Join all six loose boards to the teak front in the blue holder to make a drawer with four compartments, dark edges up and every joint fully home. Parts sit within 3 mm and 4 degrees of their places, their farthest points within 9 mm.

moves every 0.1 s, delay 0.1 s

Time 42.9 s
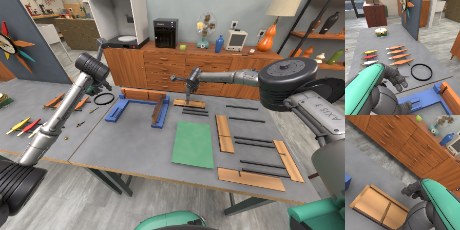C545 R527612405500600501514499599088t515494625i520595627m504599626r487600622l472599605e566534311 L426572364508582557599501486027t515475624i524432626m506432625r490460566l478462559e412575268 E490540

hold
hold
R501509500499500500500t500504500i501503498m500496500r500496500l500498501
R501519501i501498498
R501523501t500504500m500496500r500496500
R501520501t499500500i500502499m500500499l500498501
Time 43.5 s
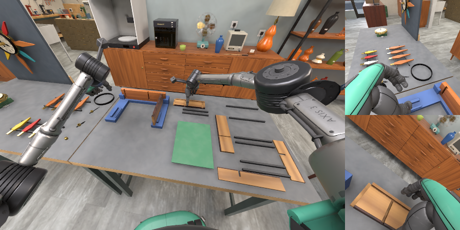C545 R527617405500600500514500599082t515498625i521594627m504596626r487596622l472597606e563539311 L426572364508582557599501486027t515475624i524432626m506432625r490460566l478462559e412575268 E490540

R500516500t500510501i500503501m500496500r500498500l500498501
R500512500t500501500i500499500m500499500l500499500
R500507499t500506501m500498501l500499500
Rt501514501i500491500m500497500
Rt501520500i499490500m500494500
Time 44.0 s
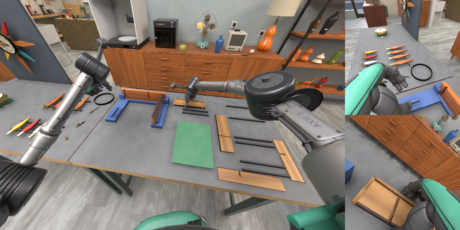C545 R527623405500600500514500599075t515503625i521593626m504593626r488594622l473593608e561542311 L426572364508582557599501486027t515475624i524432626m506432625r490460566l478462559e412575269 E490540

R501503500t501518499i499492500
Rt501514499i500495500r500494500l499498501
R501503501t502526497i500488500m500494500
R501502501t502529496i500485500m500493499
Rt502532495i500482499m500490499r500497500l500499500
